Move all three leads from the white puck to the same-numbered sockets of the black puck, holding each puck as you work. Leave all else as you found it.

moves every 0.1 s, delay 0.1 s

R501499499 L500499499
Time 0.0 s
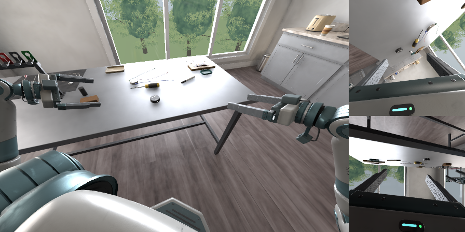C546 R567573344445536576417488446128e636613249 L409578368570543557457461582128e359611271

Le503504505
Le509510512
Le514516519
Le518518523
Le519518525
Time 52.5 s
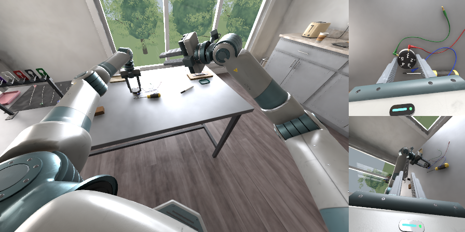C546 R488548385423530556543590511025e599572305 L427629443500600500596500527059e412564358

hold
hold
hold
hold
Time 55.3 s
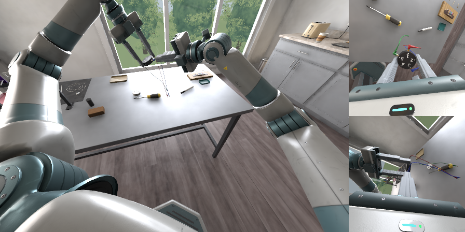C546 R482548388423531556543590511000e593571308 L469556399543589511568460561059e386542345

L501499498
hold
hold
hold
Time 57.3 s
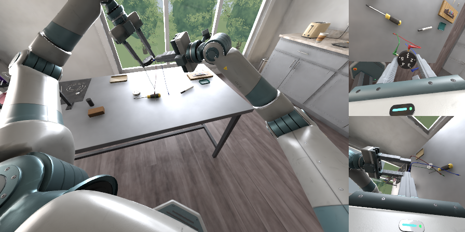C546 R482548388423530556543590511000e593571308 L469556399544589511568460561059e386542345

hold
hold
hold
hold
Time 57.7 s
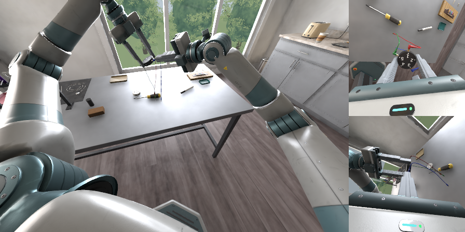C546 R482548388423530556543590511000e593571308 L469556399544589511568460561059e386542345

hold
hold
hold
hold
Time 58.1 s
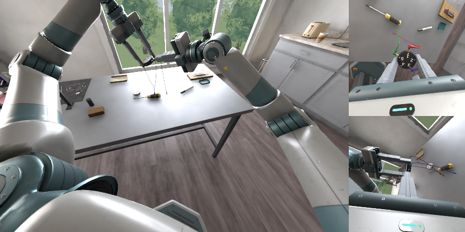C546 R482548388423530556543590511000e593571308 L469556399544589511568460561059e386542345

hold
hold
hold
hold
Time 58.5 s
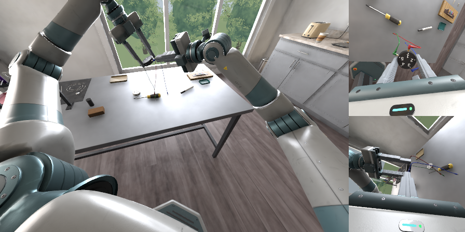C546 R482548388423530556543590511000e593571308 L469556399544589511568460561059e386542345

hold
hold
hold
hold
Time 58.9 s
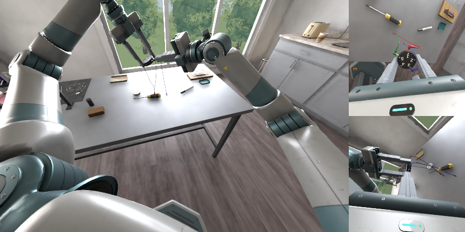C546 R482548388423530556543590511000e593571308 L469556399544589511568460561059e386542345

hold
R496500501
R491502505
R487504508
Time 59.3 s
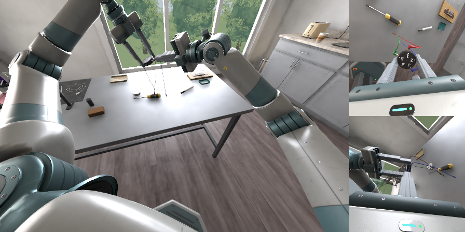C546 R481548388423530556543590511000e593571308 L469556399544589511568460561059e386542345

R486505509
R487505508
R489504506
R492503503
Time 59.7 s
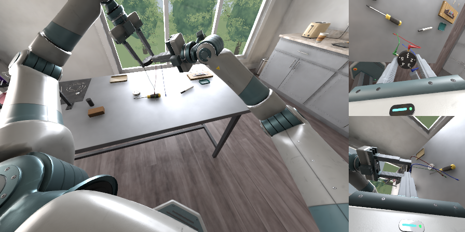C546 R477550392423531556543590511000e589571310 L469556399543590511568460562059e386542345

R493503502
R494502502
R494502503
R494502503
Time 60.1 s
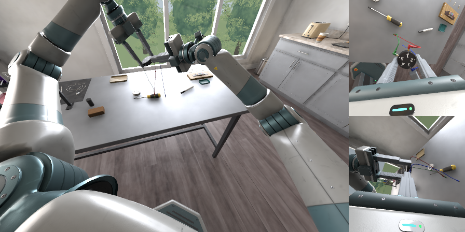C546 R476551392423531556543589511000e588571310 L468556399542590512568460562059e386542345

R494501501
R500499496
R506496491 L505497496500502499500
R514493486 L505497496503507499500
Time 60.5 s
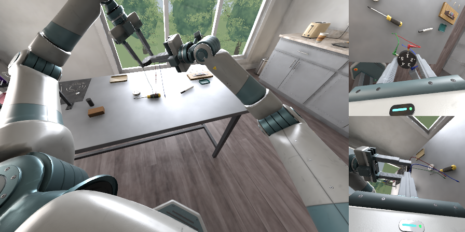C546 R476551393423531556543589511000e587571310 L469556399543590511568460562059e386542345

R520491483 L503497498507514501500
R520491486 L501498498514528503500
R514493490 L501498498520541505500
R508496495 L501498498525551506500
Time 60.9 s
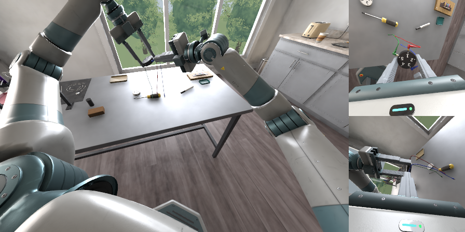C546 R481549389423530556543590511000e592571309 L469556399544589511578456544059e386542345

L500499499527556507500
L500499499528557507500e504503503
R501498499 L501499498528557507500
L501498498528557507500
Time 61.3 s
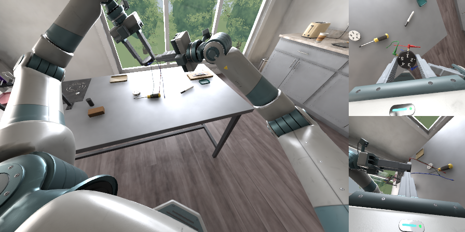C546 R482548388423531556543590511000e594570308 L469556399544589511589459478059e387544346

R501498499 L501498498528558507500
R501498500 L501498498529558507500
L501499498529558507500e504502503
R501498500 L501499498529557507500
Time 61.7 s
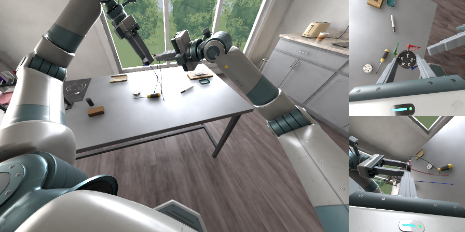C546 R482547389423531556543590511000e594570308 L469555399544589510556482419059e388545347

L501498498528556507500
R502498499 L501498498525551506500
L501499498521544506500
L501499499514529504500
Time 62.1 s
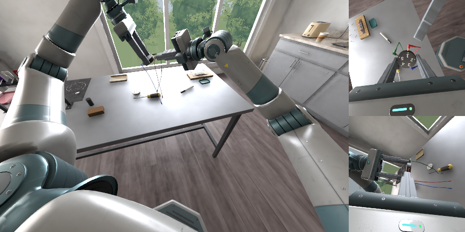C546 R482547389423531556543590511000e594569309 L470555399544589511500512401059e388545347

hold
L500498498
L500498498501502500500
hold
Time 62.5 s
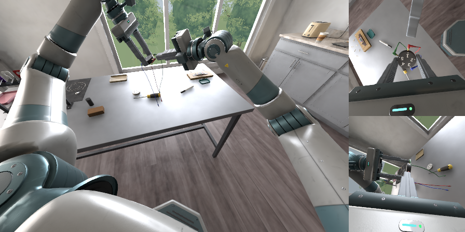C546 R482547389423530556543590511000e594569308 L470555399544589510481521404059e389546347

hold
hold
hold
hold
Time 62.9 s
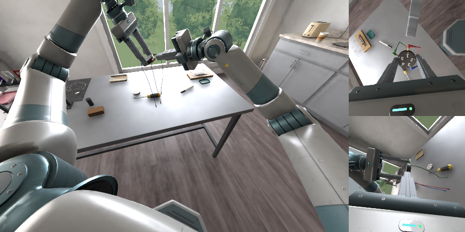C546 R482547389423530556543590511000e594569308 L470555399544589510480521404059e389546347

R496501502 L500499498501501500500
R491503505 L500499498502503500500
R486505508
R485505508
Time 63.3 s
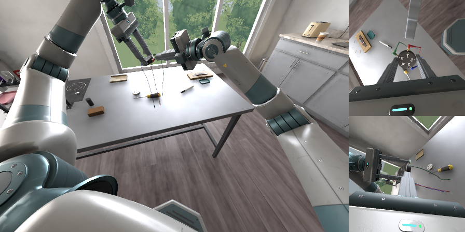C546 R481547390423530556543590511000e593569309 L469555399544589511478522405059e389546347

R487504508
R489503506
R492503504
R493502503
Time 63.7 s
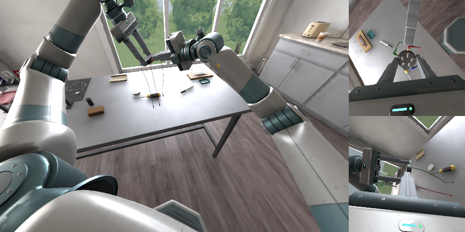C546 R477549393423531556543590511000e589569310 L469555399543589511478523405059e388546347

R493502503
R494501504500500500500
R494501504
L506497495
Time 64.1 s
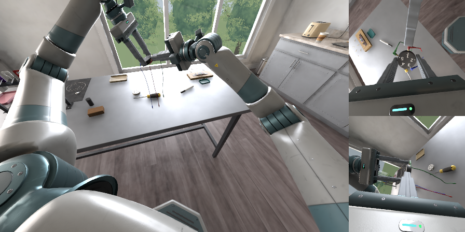C546 R476549394423531555543589511000e588569311 L468555400543590512479523405059e388546347

R497500501
R502499497
R510495491 L505498495500504500500
R517492486 L504498495503508500500
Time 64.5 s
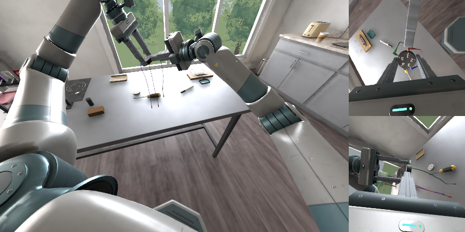C546 R476549394423531555544589510000e587569311 L469555399543589511478523405059e389546347

R520491485 L502498497509519502500e500499500
R518492485 L501498498516532504500
R510495489 L501498498521544505500
R504498492e501503499 L500499499525550506500
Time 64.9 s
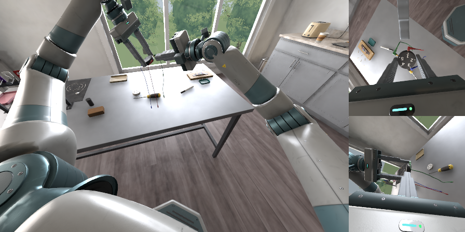C546 R481548390423531556543590511000e593569309 L469555399544589511457531416059e388546347

L500499499526553506500
R499500495 L500499499527554506500
L501498498524549506500
R500499496 L501498498520542505500
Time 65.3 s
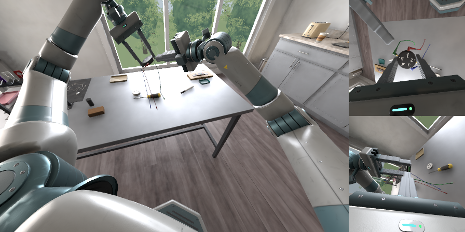C546 R482548388423531556543589511000e594570308 L469556399544589510418545465059e389547348

R500499497 L501498498514527504500
hold
L501499499503505501500
hold
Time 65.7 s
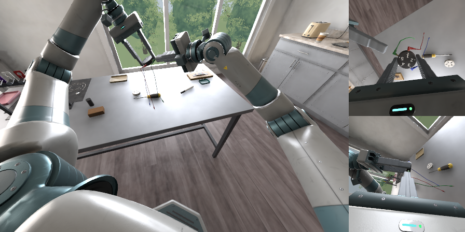C546 R482548388423531556543589511000e593571308 L469556399544589511410544498059e390548348

hold
hold
hold
R496501501
